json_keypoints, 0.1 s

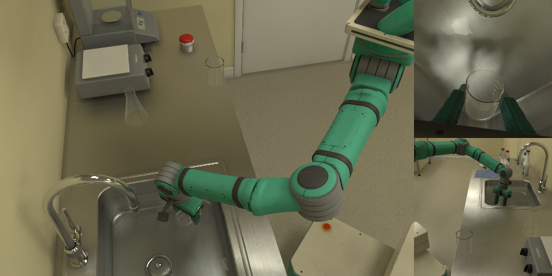R 388 473 817, 0 -17 -99, 100 0 0, 55. Camera -90 969 1966, 41 -53 -75, -82 -57 -4
{"arm": {"points": [387.5, 493.4, 934.9, 350.4, 472.9, 816.5, 425.3, 473.0, 816.7]}}

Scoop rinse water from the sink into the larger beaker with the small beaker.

{"arm": {"points": [387.9, 495.8, 939.6, 355.9, 480.6, 820.5, 420.3, 480.6, 820.6]}}
